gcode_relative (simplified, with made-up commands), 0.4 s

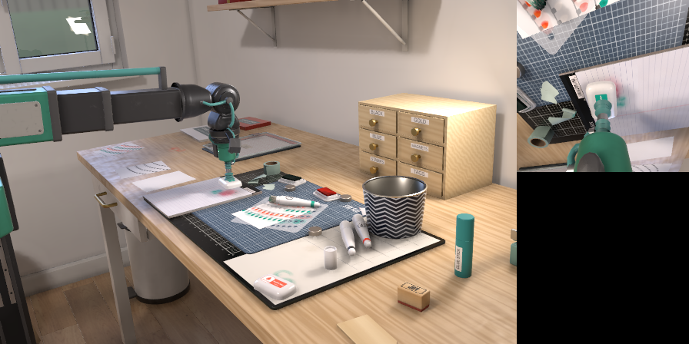R 77 682 40, 0 0 -100, 1 -100 0, 0. Camera 1117 198 415, -84 45 -30, 50 87 -8

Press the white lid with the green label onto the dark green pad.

G91 G1 X10.4 Y58.6 Z50.5 A0.1 B0.0 C9.9 S0.0
